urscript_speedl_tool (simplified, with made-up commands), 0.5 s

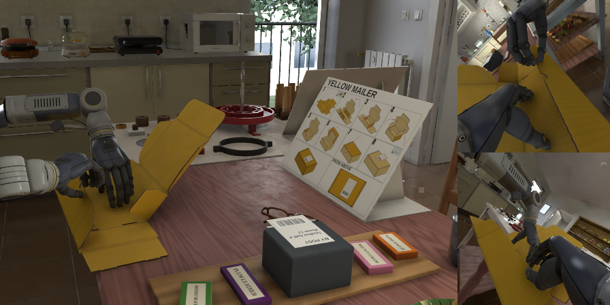R -315 394 991, 22 81 55, 30 -59 75, 14, tips 18 35 122, 21 62 124, 4 65 124, -13 65 122, -28 67 110. L -290 453 1101, 2 100 -2, -51 3 86, 93, tips 16 7 124, 21 -101 125, 4 -101 126, -13 -101 122, -28 -98 106. Base. Camera 1219, 0 30 96, 100 -1 0

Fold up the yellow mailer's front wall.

right: speedl(in_tool([0.044, -0.065, -0.082, 0.08, -0.20, 0.29]), a=5)
right: rq_move(133)
right: set_thumb([-0.004, -0.022, -0.002])
right: set_index([0.000, 0.007, -0.001])
right: set_middle([0.000, 0.007, 0.000])
right: set_ring([0.000, 0.005, 0.001])
right: set_little([-0.001, 0.006, 0.001])
left: speedl(in_tool([0.000, 0.000, 0.000, 0.00, 0.00, 0.00]), a=5)
left: rq_move(4)
left: set_thumb([0.000, 0.000, 0.000])
left: set_index([0.000, 0.000, 0.000])
left: set_middle([-0.001, -0.002, -0.002])
left: set_ring([0.000, 0.000, 0.000])
left: set_little([0.000, 0.000, 0.000])
set_base([0.000, 0.000, 0.000])
